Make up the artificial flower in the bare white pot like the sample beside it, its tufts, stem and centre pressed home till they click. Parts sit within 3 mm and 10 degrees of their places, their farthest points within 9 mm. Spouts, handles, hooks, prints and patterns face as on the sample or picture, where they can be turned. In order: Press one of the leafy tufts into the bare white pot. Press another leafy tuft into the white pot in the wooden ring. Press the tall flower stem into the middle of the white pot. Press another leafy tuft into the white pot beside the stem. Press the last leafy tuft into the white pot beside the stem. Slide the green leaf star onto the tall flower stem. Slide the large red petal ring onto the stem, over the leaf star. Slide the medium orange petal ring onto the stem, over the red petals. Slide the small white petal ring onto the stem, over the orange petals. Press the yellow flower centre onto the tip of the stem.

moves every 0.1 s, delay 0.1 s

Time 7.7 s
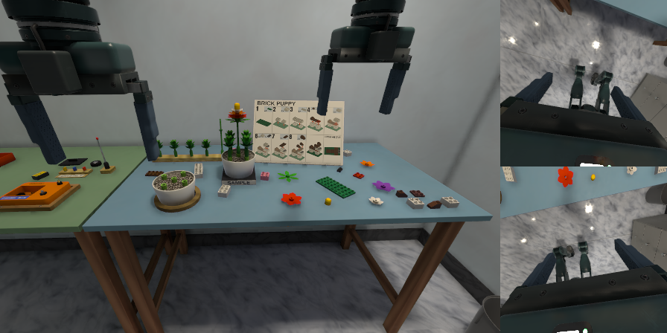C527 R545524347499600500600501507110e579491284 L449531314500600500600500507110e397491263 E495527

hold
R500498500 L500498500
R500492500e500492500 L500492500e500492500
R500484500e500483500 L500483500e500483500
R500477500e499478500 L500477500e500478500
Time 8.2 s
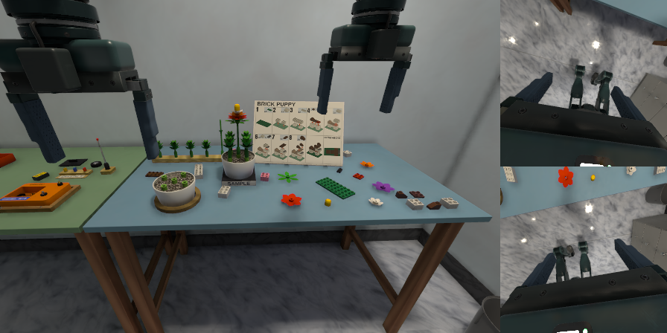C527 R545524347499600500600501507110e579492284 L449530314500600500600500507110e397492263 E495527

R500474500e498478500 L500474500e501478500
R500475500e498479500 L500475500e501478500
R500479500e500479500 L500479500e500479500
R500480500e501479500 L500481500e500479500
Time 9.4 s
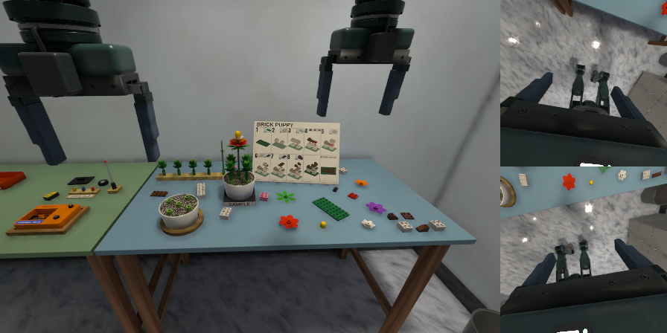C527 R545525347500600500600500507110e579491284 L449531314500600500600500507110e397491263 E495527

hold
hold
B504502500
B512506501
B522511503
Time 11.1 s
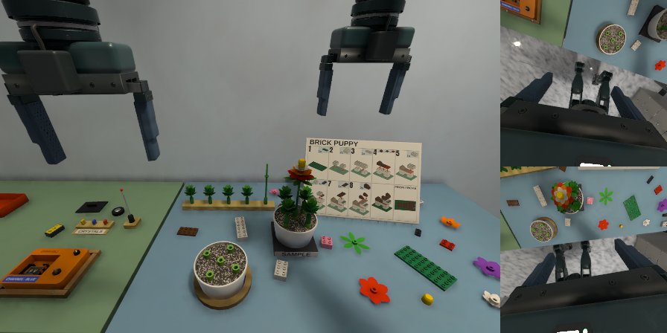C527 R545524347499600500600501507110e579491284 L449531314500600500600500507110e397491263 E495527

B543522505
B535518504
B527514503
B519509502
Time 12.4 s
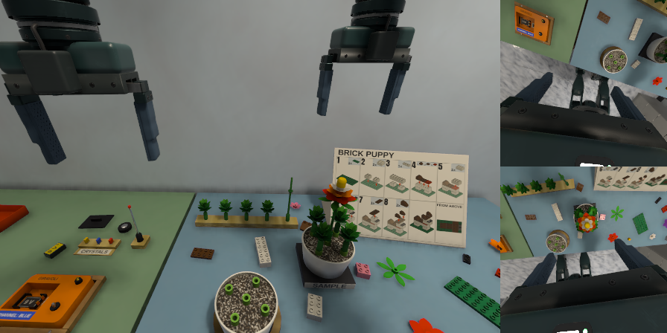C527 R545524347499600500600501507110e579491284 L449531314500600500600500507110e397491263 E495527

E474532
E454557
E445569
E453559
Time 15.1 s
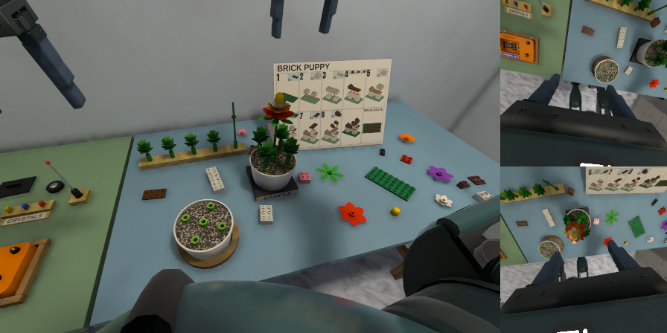C545 R522529361500600500595500531082e573491308 L431537311503599513598495520081e387490242 E481545

R529543512500501500460e528529507 L506547534515513497460
R528543511500501500461 L505547534515512497467
R528544511e524529504 L505546534516512497500e491523514
R528544510e522529503 L505545534516512497500e493524515
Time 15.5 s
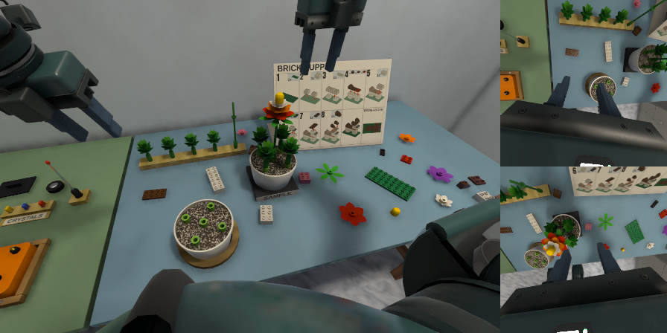C545 R534548365500600500596500529046e585503311 L434558325511594533599489500045e383499248 E481545

R527545509500501500500 L505545534516512497500e494526517
R526546509e517527500 L505545535516512497500e494529518
R525547508500501500500e516528500 L504544536517511496500e497531519
R523548507500502500500 L503544537517510496500
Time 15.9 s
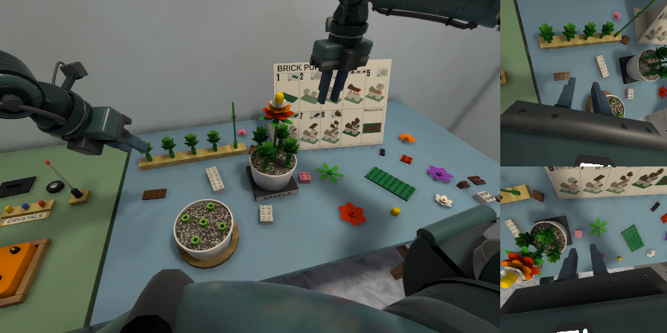C545 R546567370500600500596500528025e593515311 L436577340522584550597487479030e380510255 E481545

R520548504500502500500 L503542538517508496500
R516550501500502500500 L504540538516506496500
R511552497500502500500e508524500 L508540538513502498500
R507552494500503500500 L512540538511497501500
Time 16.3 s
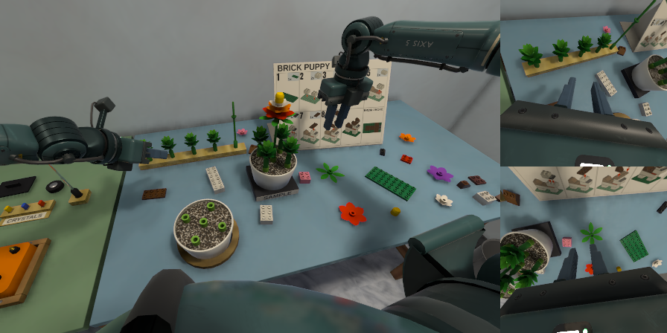C545 R555588371499600500597501525025e598524311 L438595356534568565593488464030e381525264 E481545

R507551492501504500500 L517540536508491504500
R510547492501505500500 L519536533505487505500
R513537494500505500500 L518527526502487505500
R513524497500504500500 L514518518501489504500
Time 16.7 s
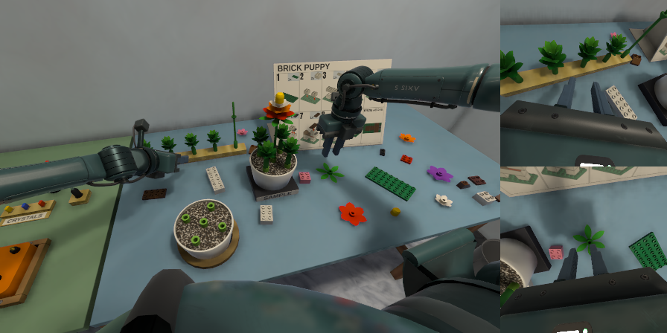C545 R558608369500600500598500521025e601533310 L444610369527561574595495470030e389551274 E481545

R508512499 L507509509
R503504500500501500500 L502503503500498501500
hold
R499499500
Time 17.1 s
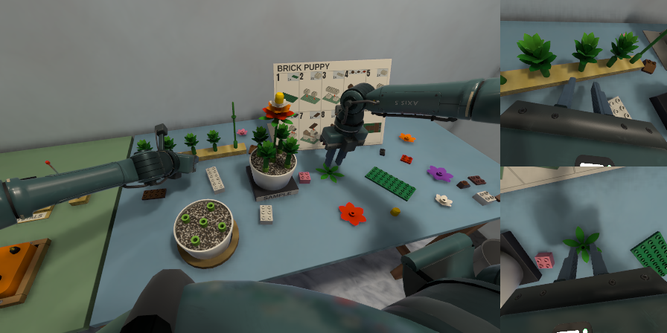C545 R562617368500600500599500516025e602536310 L448617375515561578598500481030e396558278 E481545

L500500501
L498501508
L497501515
L498502519500500501500
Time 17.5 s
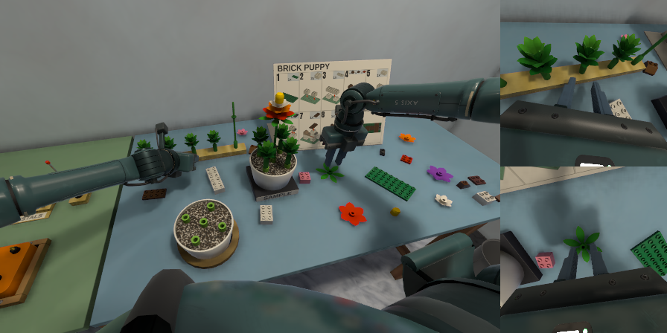C545 R562617368500600500599500516025e602536310 L448617378515562577598500482030e397557279 E481545

L500502519
L501503517
L501503514500500500470
L501502508
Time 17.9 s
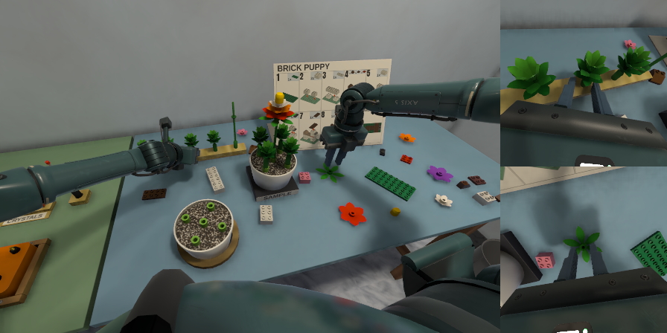C545 R562617368500600500599500516025e602536310 L448618385514562577598501481030e403557283 E481545

L501500503
L500500500500499499500
L499500500
hold
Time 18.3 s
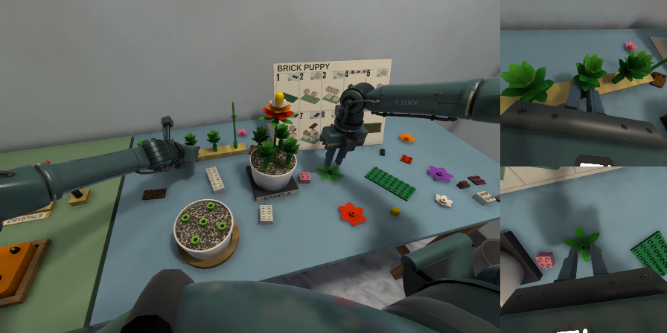C545 R562617368500600500599500516025e602536310 L448618387514562577598500482011e405557284 E481545

hold
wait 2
L500493500
L501486499
L502481495500502500500
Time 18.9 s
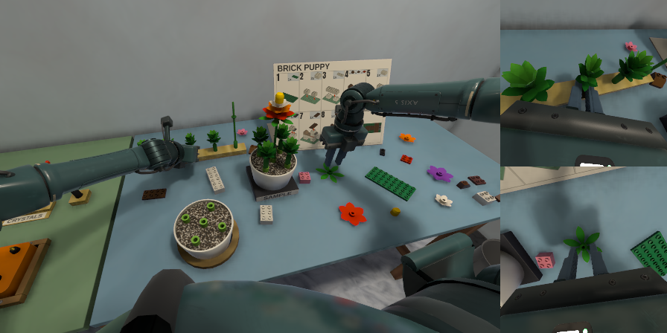C545 R562617368500600500599500516025e602536310 L448617387514562577598500482009e405556284 E481545

L505482488500504500500
L509482475500509500500
L515483461500513500500e473480485
L519484452500516500500e472481482
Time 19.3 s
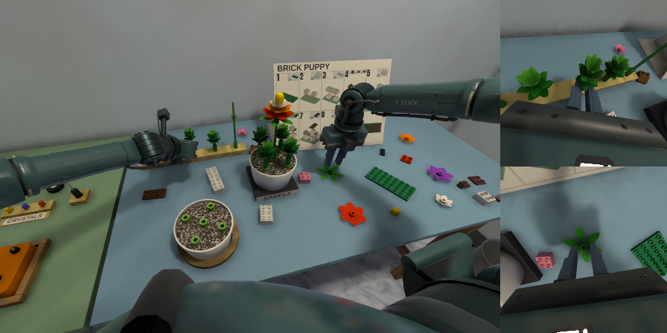C545 R562617368500600500599500516025e602536310 L451610381519562576597500476009e399551282 E481545

L521486448500517500500
L521488447500517500500
L521490446500516500500
L522491445500516500500
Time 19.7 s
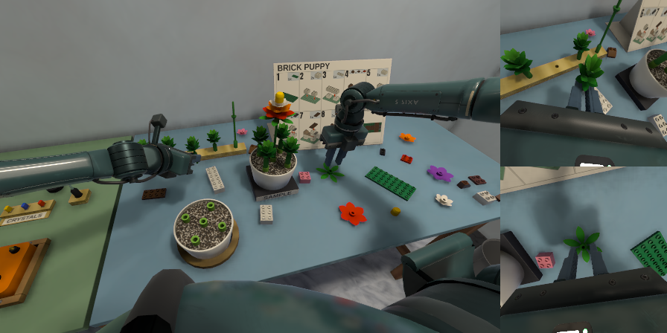C545 R562617368500600500599500516025e602536310 L459603360536561570589500454009e387544273 E481545

L521490445500517500500
L521490446499517499500
L520490448499517499500
L516492457500515500500
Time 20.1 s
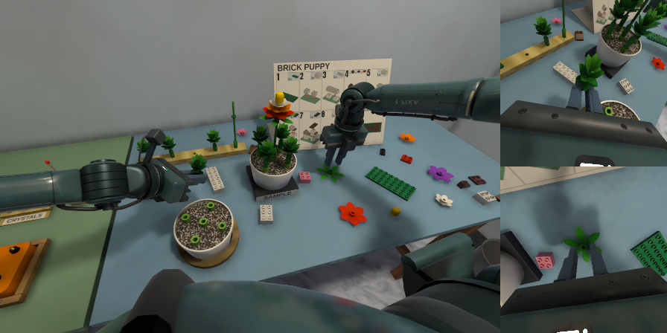C545 R562617368500600500599500516025e602536310 L466599340550561561577501436009e380539266 E481545

L511495469500511500500
L506498484
L502499495500502500500
hold
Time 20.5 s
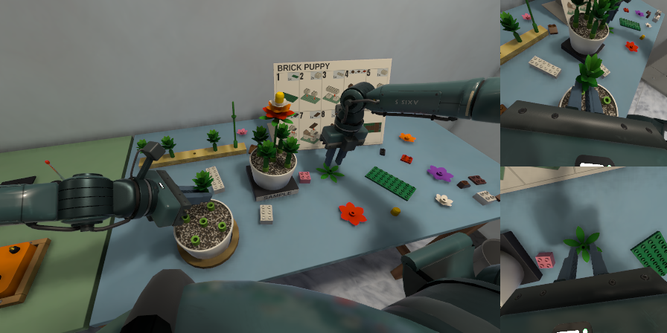C545 R562617368500600500599500516025e602536310 L472596323561561551564500423009e378535263 E481545

hold
L502506501
L503511501
L502512501
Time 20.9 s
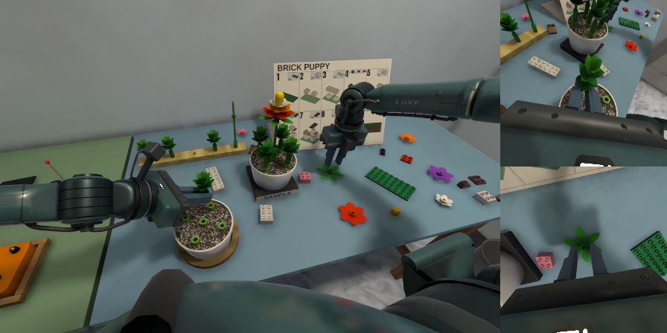C545 R562617368500600500599500516025e602536310 L473597323561562550564500423009e378535263 E481545

L500509500
L500508500
L500508500
L500508501
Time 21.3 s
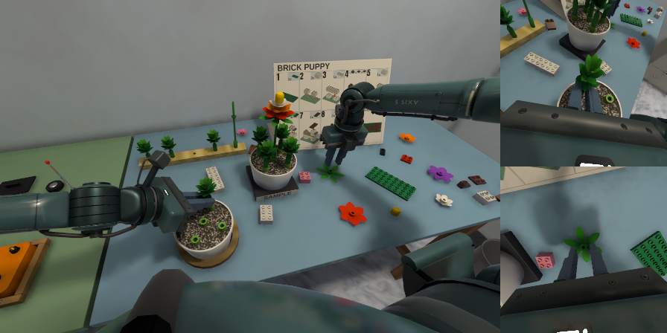C545 R562617368500600500599500516025e602536310 L473602324561562550564500423009e378540264 E481545

L500508500
L499508499
L499509500
hold
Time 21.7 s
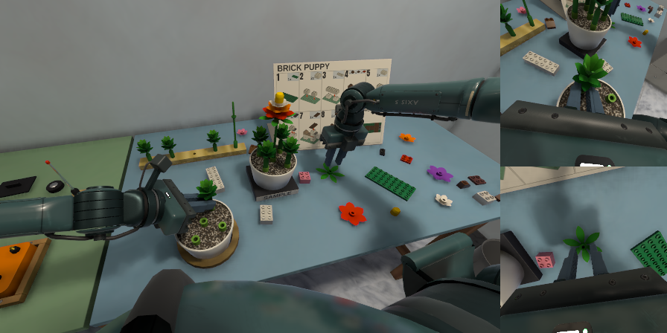C545 R562617368500600500599500516025e602536310 L473603324561561551563501423011e378542264 E481545

hold
L500505500e501498502
L500502500499500500514e502496503
L500501500
L501499501
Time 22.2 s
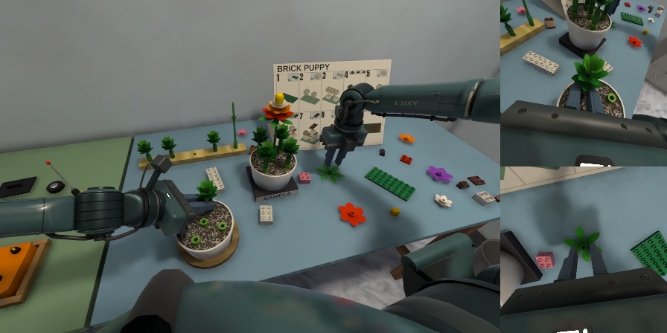C545 R562617368500600500599500516025e602536310 L473604324561561550563500423016e379541264 E481545

hold
L499499499
L492498494
L485497491500499500504
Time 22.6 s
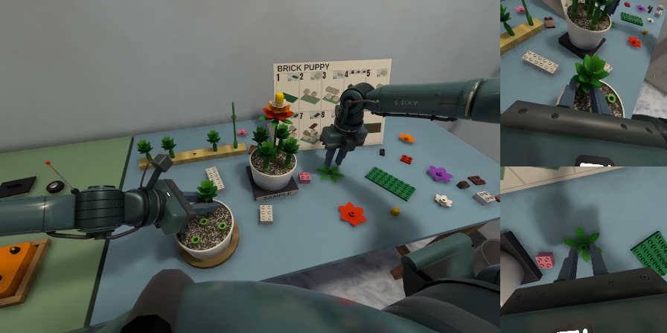C545 R562617368500600500599500516025e602536310 L473604324561561550563500423026e379540264 E481545

L481496496500497500500
L479497507500494500500
L479499524500490500500
L480501539500487500500
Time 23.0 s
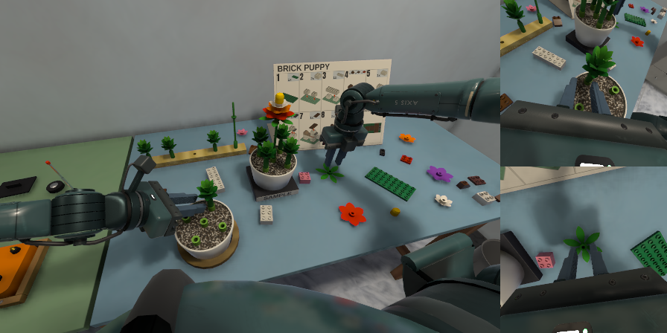C545 R562617368500600500599500516025e602536310 L466602323559561553567500426026e375539258 E481545

L486504548500486500500
L493506551500486500500
L499509552499485501500
L502510551500485501500e527516530
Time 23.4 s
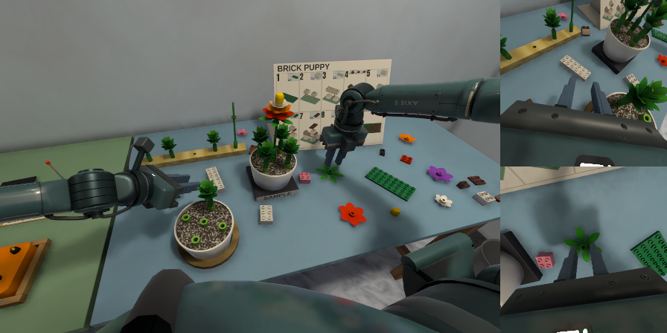C545 R562617368500600500599500516025e602536310 L460604342547561563580500440030e378543264 E481545

L504512551500486500500
L505515549500486500500
L506517548500485500500
L505518544501485500500
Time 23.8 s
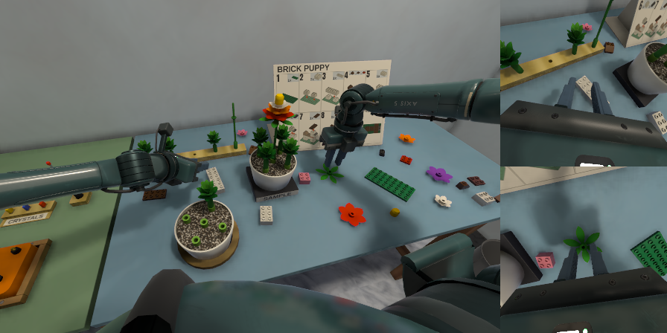C545 R562618368500600500599500516025e602536310 L461609363533562571591500458030e391550276 E481545

L504515535501488500500
L503512524500492500500
L502506512500496500500
L501502504
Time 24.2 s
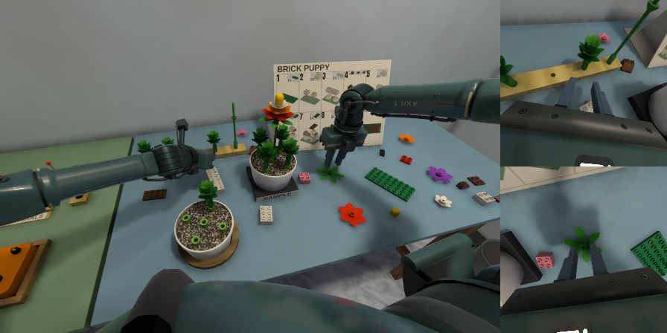C545 R562618368500600500599500516025e602536310 L463615378520562576597500474030e404558283 E481545

hold
hold
L503502507500500501500
L504504515
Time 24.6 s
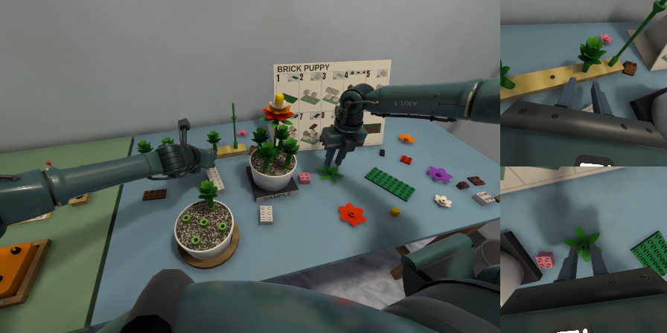C545 R562617368500600500599500516025e602536310 L463616380519562576597500476030e405558284 E481545

L505505520
L505505520501500501500
L504505518
L503504514500500500470
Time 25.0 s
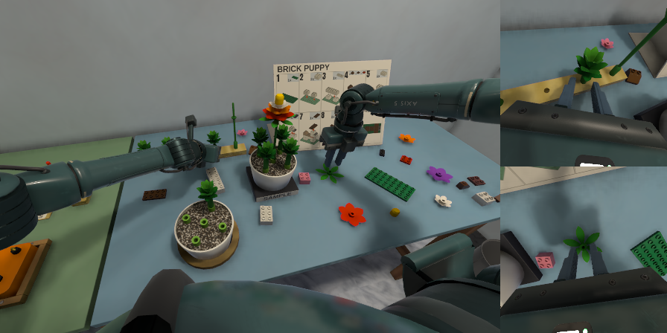C545 R562617368500600500599500516025e602536310 L465618387519562577597501475030e413559287 E481545

L502502508
L501500503500499499500
hold
hold
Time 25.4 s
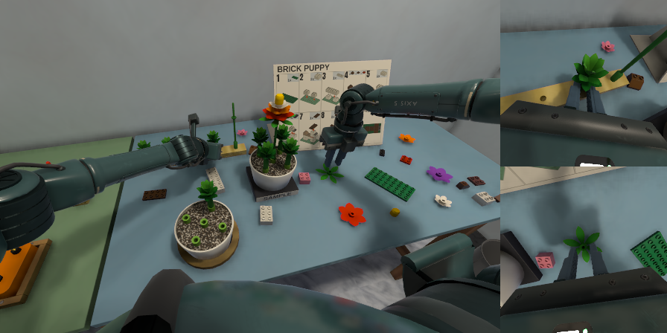C545 R562617368500600500599500516025e602536310 L466619391519561577597500476012e418559289 E481545

hold
hold
L500493500
L500486499
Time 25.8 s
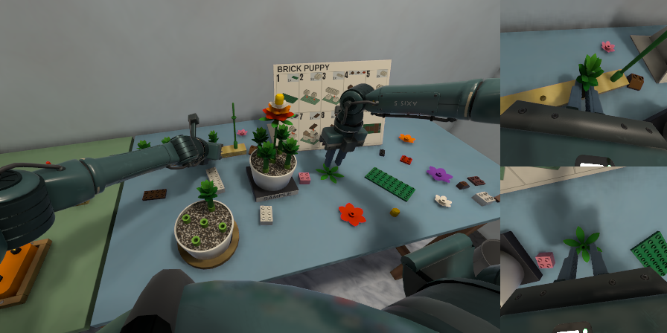C545 R562618368500600500599500516025e602536310 L466619391519562577597500476009e418559289 E481545

L500480495500501500500
L501478487500503500500
L502475473500505500500
L505473460500507500500
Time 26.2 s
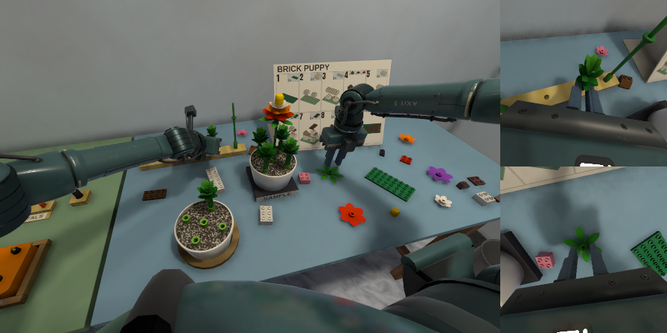C545 R562618368500600500599500516025e602536310 L466610387521561576596500474009e413554288 E481545

L507472453500509500500
L509472450500510500500
L512473449499511500500
L515475449499511500500
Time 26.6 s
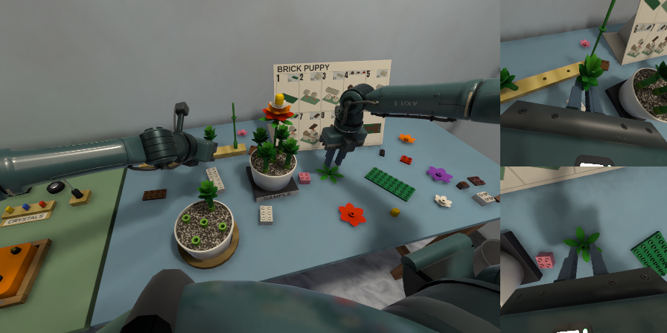C545 R562618368500600500599500516025e602536310 L470598366530561573592500461009e398547282 E481545

L518477449500511500500
L521479448500512500500
L524481449500513500500
L526486449499514500500e495486494
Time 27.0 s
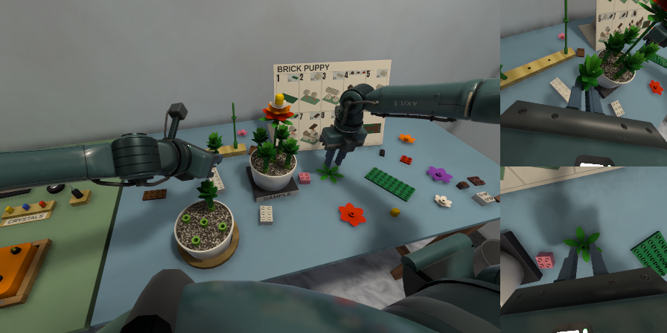C545 R562618368500600500599500516025e602536310 L477588345542561567584501447009e389540275 E481545

L525493447499515500500e494489494
L519502445500517500500
L506515449500518499500
L494527456499517499500
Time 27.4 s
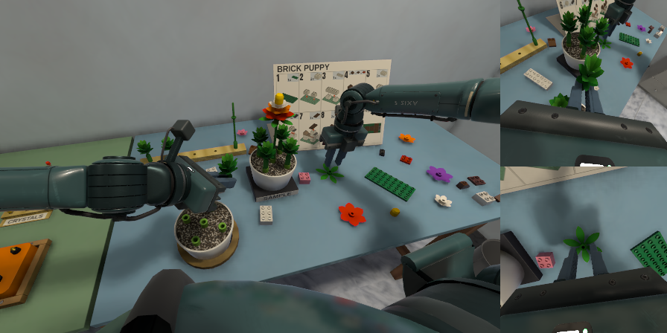C545 R562617368500600500599500516025e602536310 L486587322556562556570501429009e386537272 E481545

L489527469500513500500
L488522481500508500500
L493514491500504500500
L497505498
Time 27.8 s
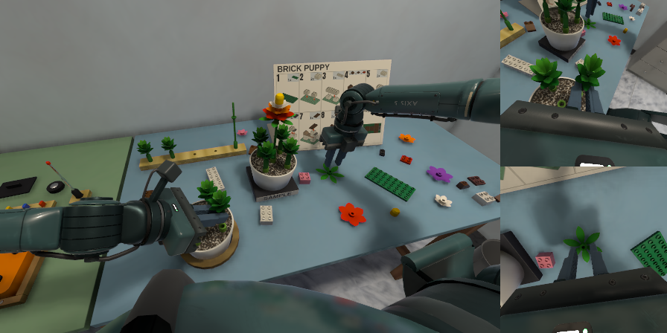C545 R562617368500600500599500516025e602536310 L481597311564561545558500418009e378541264 E481545

hold
hold
hold
hold
L500505500
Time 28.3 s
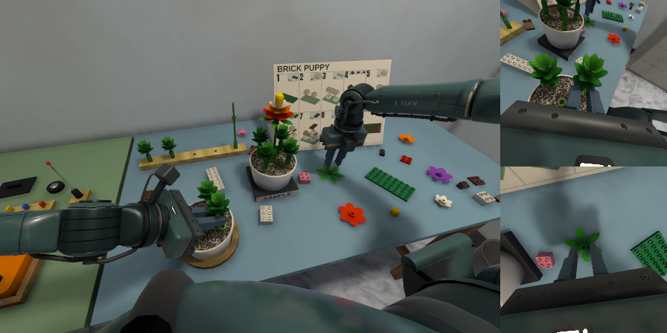C545 R562617368500600500599500516025e602536310 L481598310565561545557500418012e378541263 E481545

L499509500
L499510501
L499509501
L500508500
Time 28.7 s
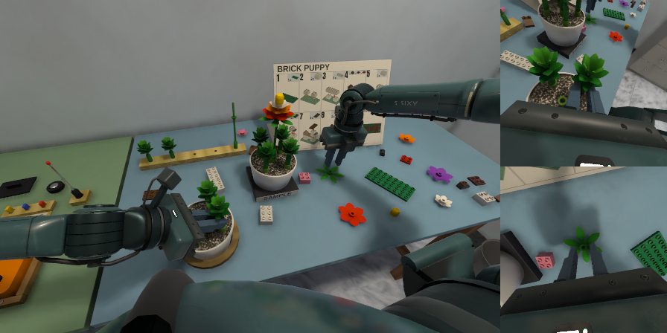C545 R562617368500600500599500516025e602536310 L481601311565562545557500418012e378544263 E481545

L500508499
L500508500
L500508500
L500508500
